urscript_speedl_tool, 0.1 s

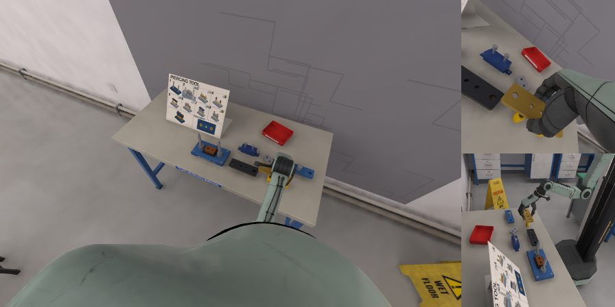R 224 810 479, 0 100 0, 43 0 90, 48, tips 20 22 149, 30 89 150, 9 89 150, -13 51 67. Base. Camera 1713, 0 81 59, 100 0 0

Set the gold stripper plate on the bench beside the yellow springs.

speedl(in_tool([-0.090, -0.001, 0.056, 0.00, 0.00, 0.00]), a=5)
rq_move(182)
set_thumb([0.000, 0.000, 0.000])
set_index([0.000, 0.000, 0.000])
set_middle([0.000, 0.000, 0.000])
set_ring([0.000, 0.000, 0.000])
set_base([0.000, 0.000, 0.00])
